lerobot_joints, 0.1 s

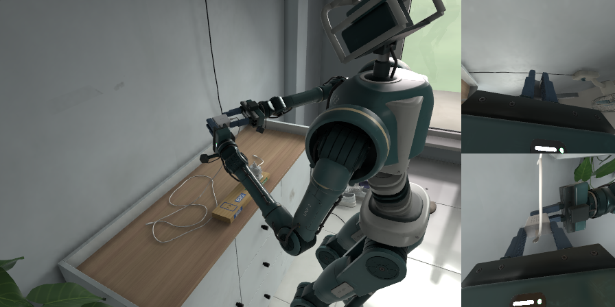R joints 59 48 -74 109 -153 0 -155, 525 -22 309, 52 85 0, -82 50 -29, 50. L joints 14 5 -21 105 51 -10 -127, 569 39 311, 81 -49 31, -26 17 95, 14. Torso joints 402. Base. Camera -104 895 809, 49 -71 -50, -84 -53 -8
{"right_j1.pos": 59.5, "right_j2.pos": 47.8, "right_j3.pos": -73.9, "right_j4.pos": 109.2, "right_j5.pos": -153.0, "right_j6.pos": 0.0, "right_j7.pos": -155.0, "right_grip.pos": 45, "left_j1.pos": 14.3, "left_j2.pos": 5.4, "left_j3.pos": -20.9, "left_j4.pos": 104.9, "left_j5.pos": 51.4, "left_j6.pos": -10.0, "left_j7.pos": -127.0, "left_grip.pos": 12, "t1.pos": 401.6, "forward.pos": 0.0, "left.pos": 0.0, "turn_left.pos": 0.0}

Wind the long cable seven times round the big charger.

{"right_j1.pos": 59.3, "right_j2.pos": 47.8, "right_j3.pos": -73.8, "right_j4.pos": 109.2, "right_j5.pos": -153.1, "right_j6.pos": 0.1, "right_j7.pos": -155.0, "right_grip.pos": 37, "left_j1.pos": 14.3, "left_j2.pos": 5.4, "left_j3.pos": -20.9, "left_j4.pos": 104.9, "left_j5.pos": 51.4, "left_j6.pos": -10.0, "left_j7.pos": -126.9, "left_grip.pos": 24, "t1.pos": 401.6, "forward.pos": 0.0, "left.pos": 0.0, "turn_left.pos": 0.0}
